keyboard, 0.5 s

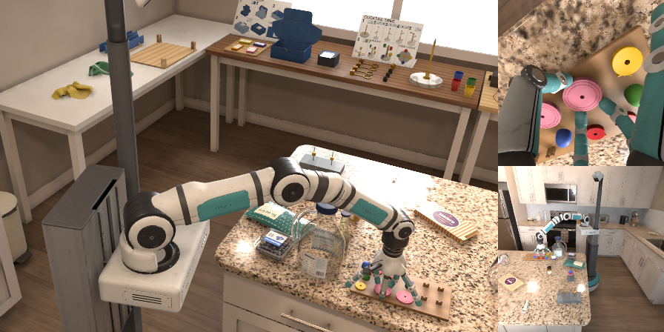R 472 1180 1215, 0 100 0, 34 0 94, 48, tips 0 -31 146, 106 -35 135, 20 27 146, -19 26 146, -107 -35 133. Base. Camera 1204, 2 52 85, 100 -4 0

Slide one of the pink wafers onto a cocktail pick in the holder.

> d15 r40 w9 i1 e1 l2 x3 index 1 0 -1 little 3 1 3
